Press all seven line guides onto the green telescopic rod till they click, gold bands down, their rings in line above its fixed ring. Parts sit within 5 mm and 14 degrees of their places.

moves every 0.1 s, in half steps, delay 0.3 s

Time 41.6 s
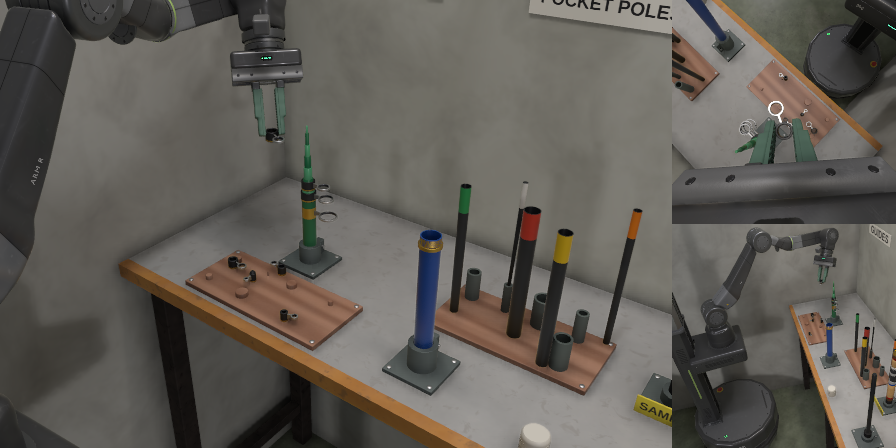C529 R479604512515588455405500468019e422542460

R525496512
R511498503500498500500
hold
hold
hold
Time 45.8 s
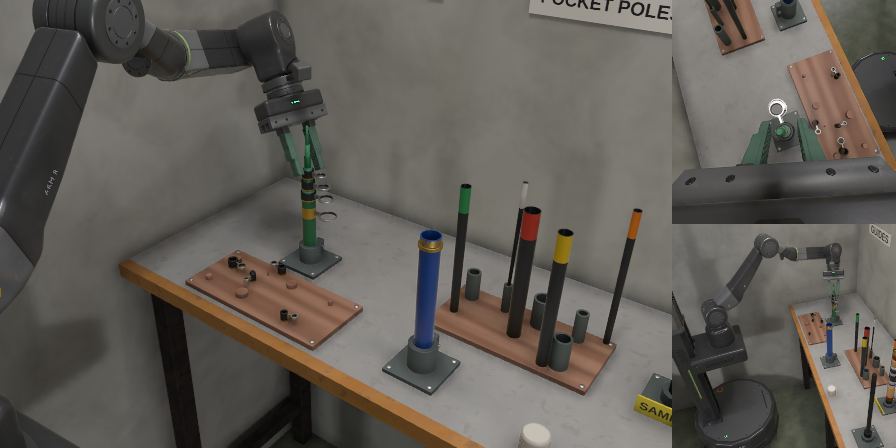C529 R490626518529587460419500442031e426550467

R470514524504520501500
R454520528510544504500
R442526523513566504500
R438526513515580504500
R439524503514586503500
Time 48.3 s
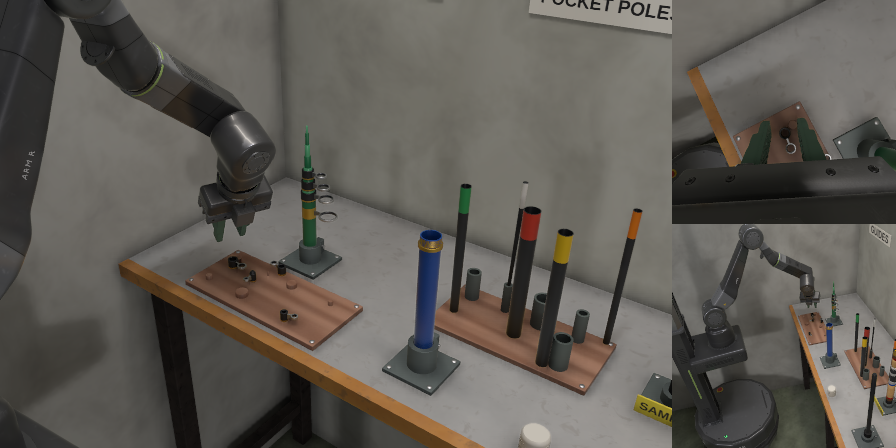C529 R454656514480588543591500542031e426531445

R499506499500502500500
hold
hold
hold
R499508499
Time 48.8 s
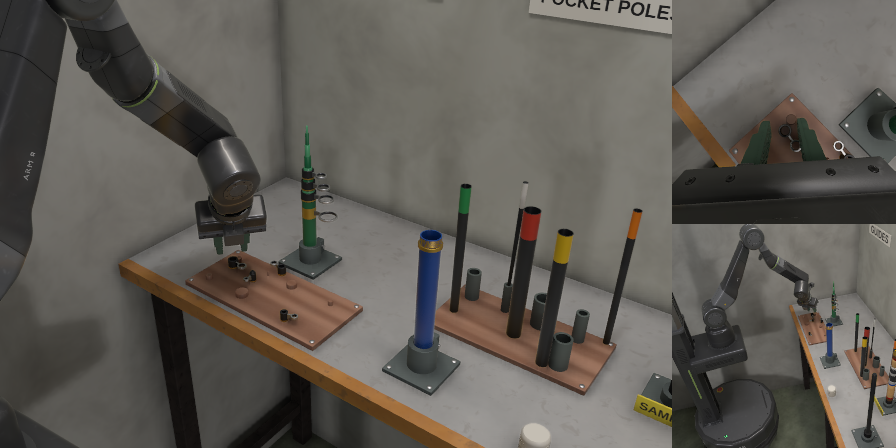C529 R455661513488587549597500523031e426532446

R500520500
R501526499
R500524497
R499518499
R499512499
hold
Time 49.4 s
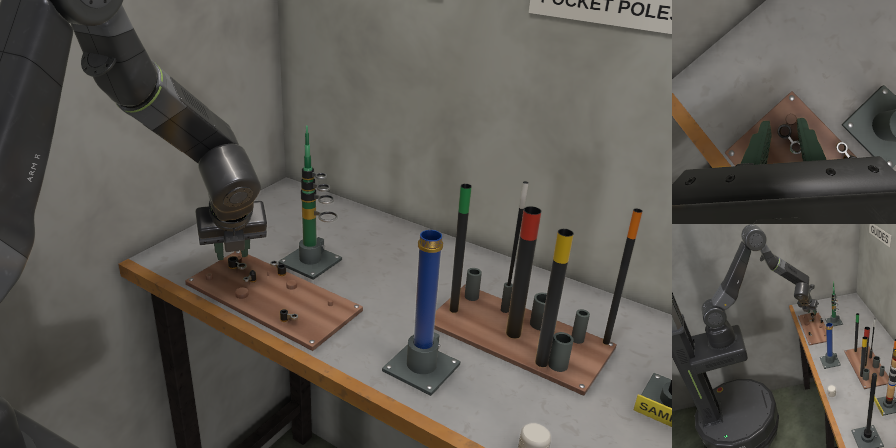C529 R455665513488587549597500523031e428534449

hold
R499498499500500500469
hold
hold
hold
hold
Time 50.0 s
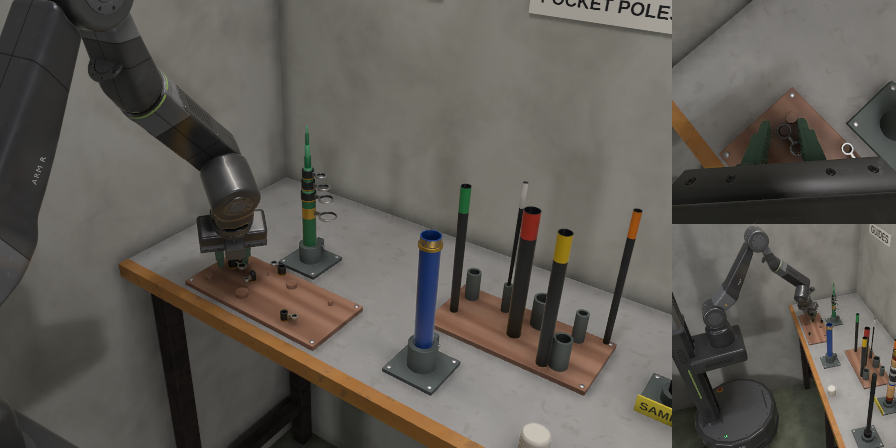C529 R455668513488587548597500523031e429536450

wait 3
R500484500
R501466499
R504442499
R510422499
R521408496500498500500
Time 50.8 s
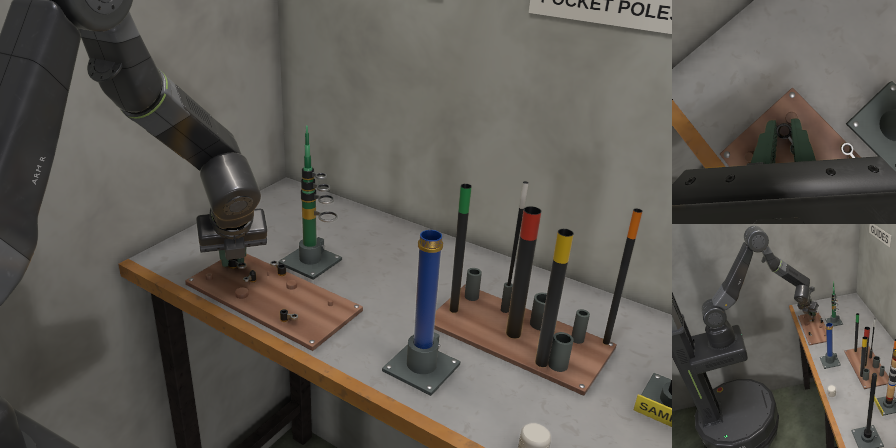C529 R455666513488587549597500523017e428534448

R533402496500496500500
R540400498500496500500
R541400499500496500500
R544402499500496500500
R547404499500496500500
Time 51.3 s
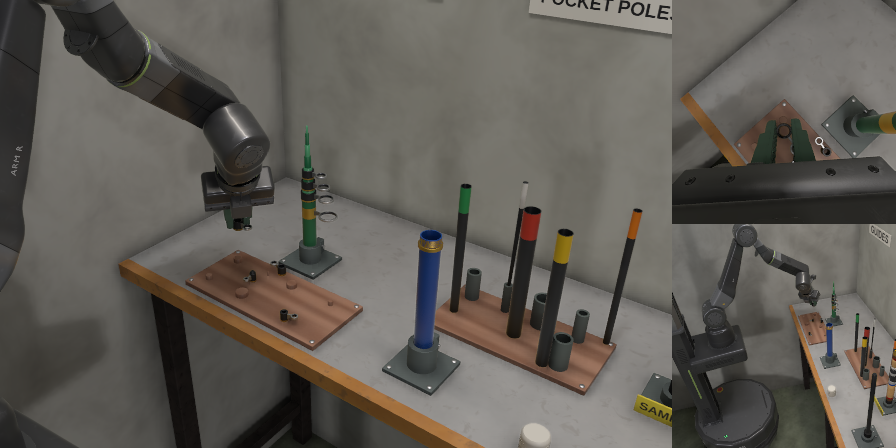C529 R460646513487587548597500524017e423526438

R548404501500496500500
R549406502500496500500
R552414508501494499500
R555424514501494499500
R549446522500494500500
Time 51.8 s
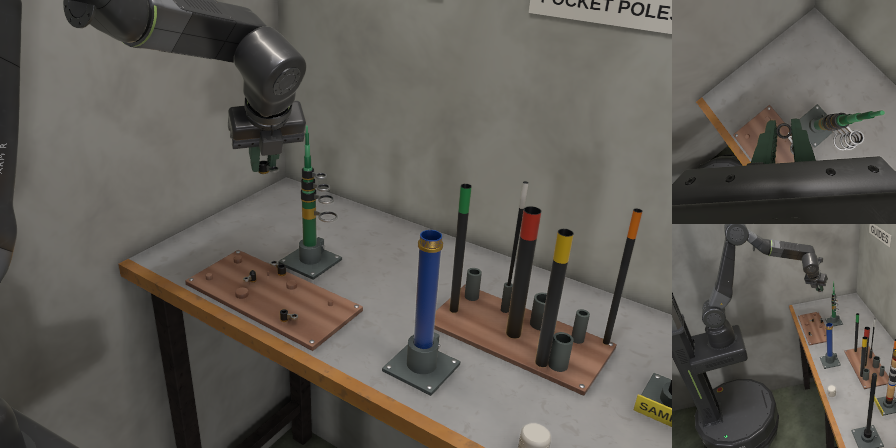C529 R473619513486587548596501528017e422521429

R542470526500496500500
R531488523
R518496516
R507498507
hold
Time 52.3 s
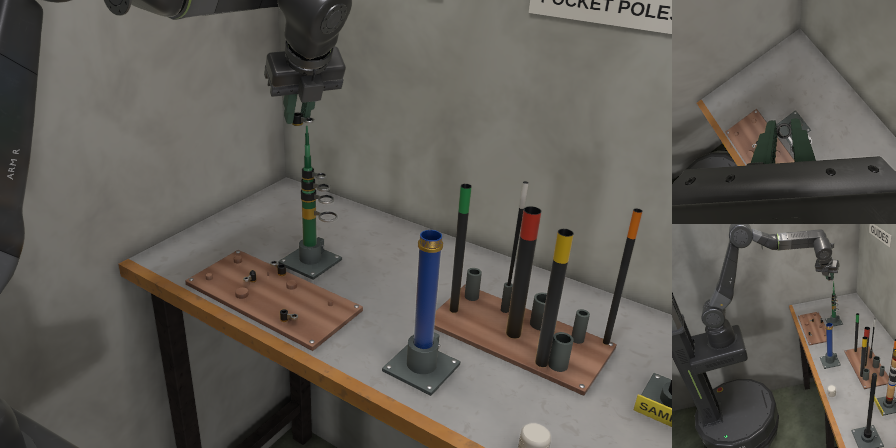C529 R487602518483587547594500533017e429524431

hold
R499508499
R499522499
R499540499
R499552499
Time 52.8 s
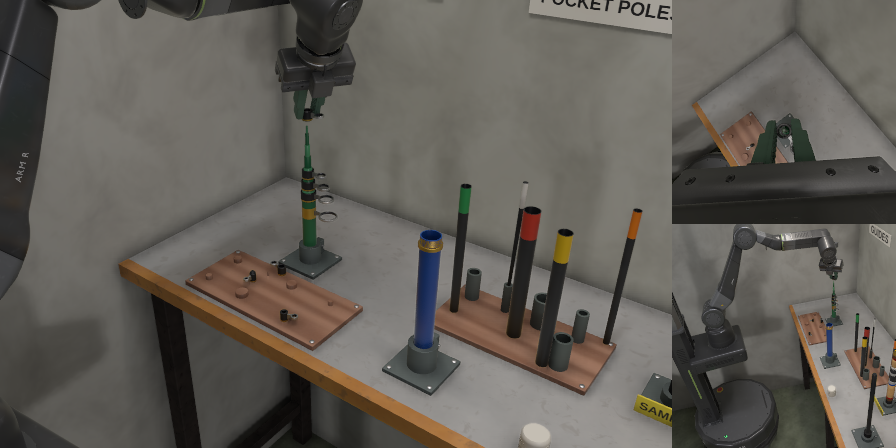C529 R489602520484587547594500533017e431526433

R499552499
R497544497
R497532497
R499524499
R499522499
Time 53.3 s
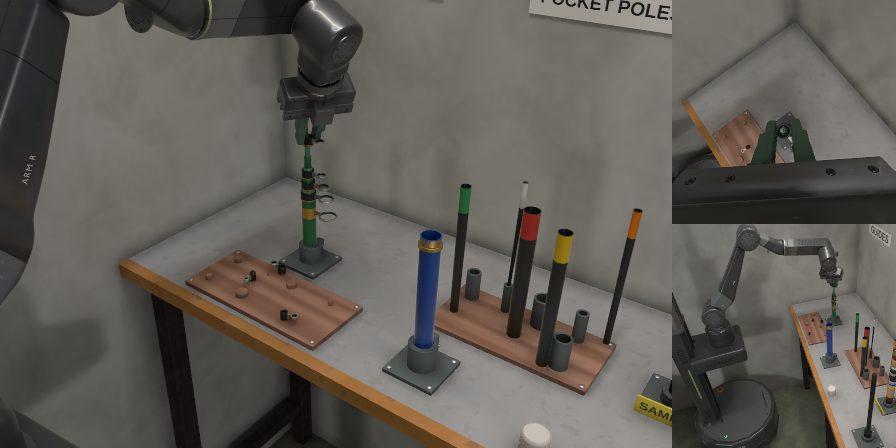C529 R489614520483587547594500533017e433528435

R499524499
R500528500
R499520499
R500518497
R500522497
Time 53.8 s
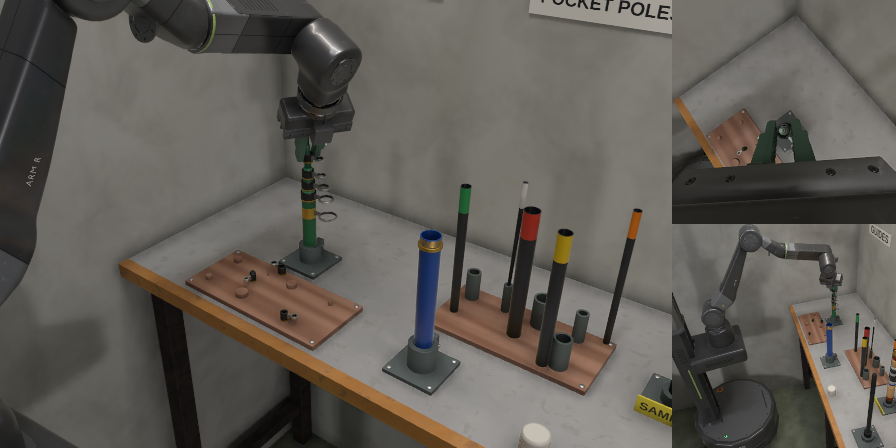C529 R489621520483587547594500533017e434530437

R500530497
R499536499
hold
R501536499
hold
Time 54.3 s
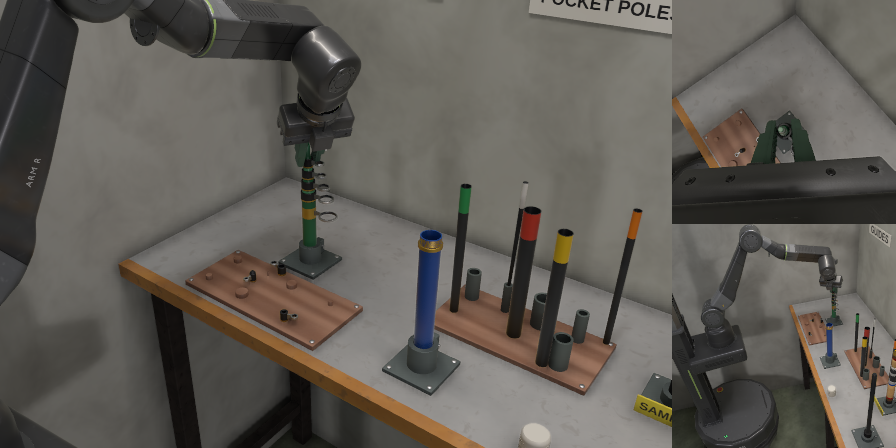C529 R489623520484586549594499533017e435530438

hold
R501522499
R501508499
R501500499
R500496497
R500494497
hold
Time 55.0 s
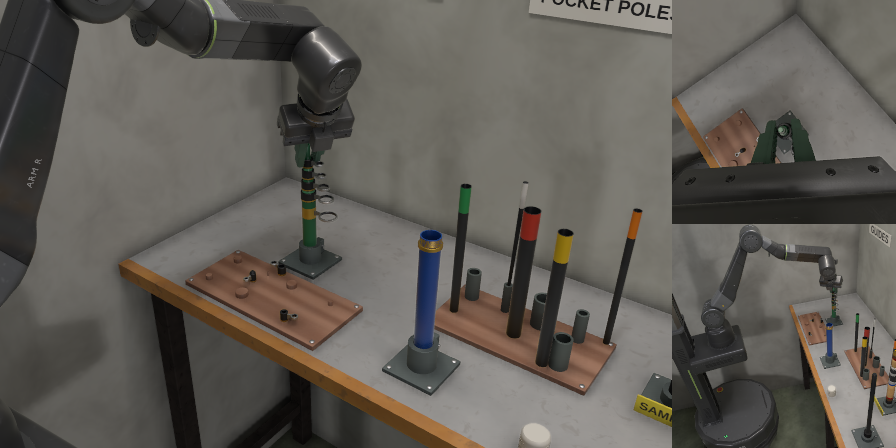C529 R489623520483586548594500533017e435530438

hold
R501494499500500500512
hold
hold
hold
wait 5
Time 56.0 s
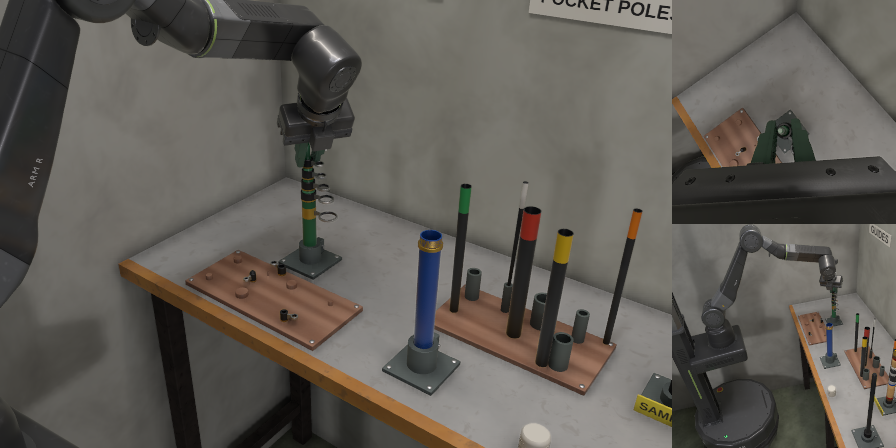C529 R489623520483586547594500533017e435530438

hold
R502500493
R510502485
R520508469499502499500
R533518451
